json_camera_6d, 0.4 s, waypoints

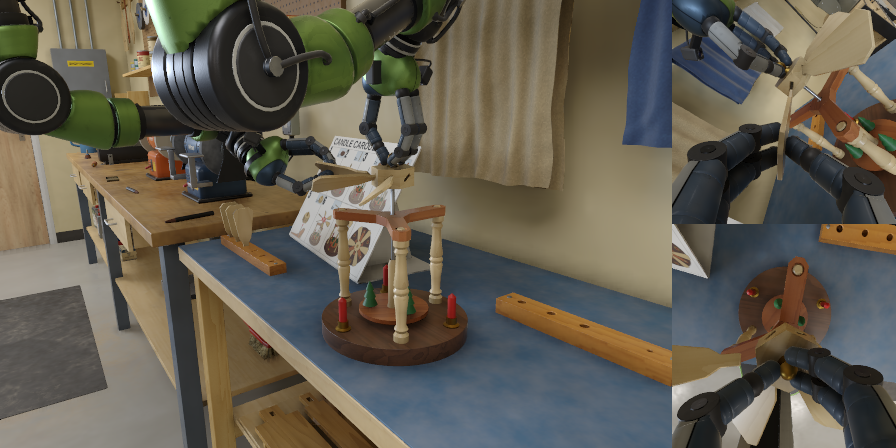R 81 -102 728, 4 97 24, 71 15 -69, 4, tips 0 -11 144, 12 9 145, -12 12 146. L -15 -91 829, 90 19 -39, -29 93 -22, 0, tips 0 8 144, 12 -8 146, -12 -8 146. Base. Camera 361, -3 -97 -24
{"right": {"position": [0.081, -0.102, 0.728], "rotation": [0.701, -0.200, 0.685, 0.712, 0.146, -0.686], "gripper": 0.004, "thumb": [0.000, -0.011, 0.144], "index": [0.012, 0.009, 0.145], "middle": [-0.012, 0.012, 0.146]}, "left": {"position": [-0.015, -0.091, 0.829], "rotation": [-0.321, -0.312, -0.894, -0.290, 0.931, -0.221], "gripper": 0.000, "thumb": [0.000, 0.008, 0.144], "index": [0.012, -0.008, 0.146], "middle": [-0.012, -0.008, 0.146]}, "base": [0.000, 0.000, 0.000]}

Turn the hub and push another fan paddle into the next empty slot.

{"right": {"position": [0.081, -0.102, 0.728], "rotation": [0.701, -0.200, 0.685, 0.712, 0.146, -0.686], "gripper": 0.000, "thumb": [0.000, -0.001, 0.140], "index": [0.012, 0.004, 0.143], "middle": [-0.012, 0.002, 0.142]}, "left": {"position": [-0.008, -0.090, 0.822], "rotation": [-0.325, -0.311, -0.893, -0.291, 0.932, -0.219], "gripper": 0.000, "thumb": [0.000, -0.006, 0.138], "index": [0.012, 0.002, 0.142], "middle": [-0.012, 0.003, 0.141]}, "base": [0.000, 0.000, 0.000]}
